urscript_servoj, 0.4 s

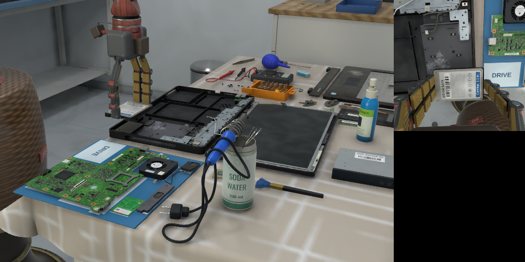R joints 6 -10 49 107 -1 34 21, 429 -44 71, -1 -1 -100, -44 -90 2, 100. Torso joints 91. Base. Camera 566 -1116 457, 2 92 -39, 100 -2 1
servoj([0.1045, -0.1684, 0.8553, 1.8633, -0.0192, 0.6007, 0.3634])
rq_move(63)
set_torso([0.091])
set_base([0.000, 0.000, 0.0000])

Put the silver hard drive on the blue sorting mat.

servoj([0.3350, -0.2053, 0.8684, 1.9210, -0.0052, 0.5581, 0.1338])
rq_move(73)
